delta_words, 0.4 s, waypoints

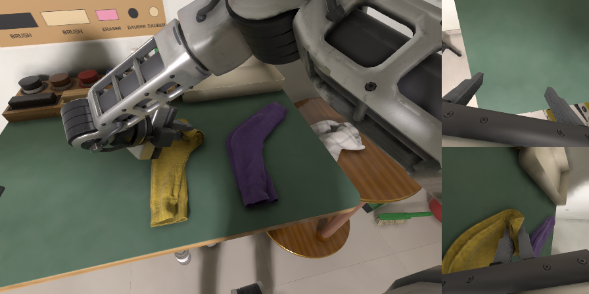R -81 339 353, 53 62 58, 42 -78 45, 11. L -378 261 161, 4 97 25, 99 0 -15, 110. Base. Head -15 48. Camera 1150, 0 74 67, 100 0 0

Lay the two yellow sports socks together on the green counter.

R left 2 down 2 near 2 tipaway 2 tipright 2 close 1 B500500500
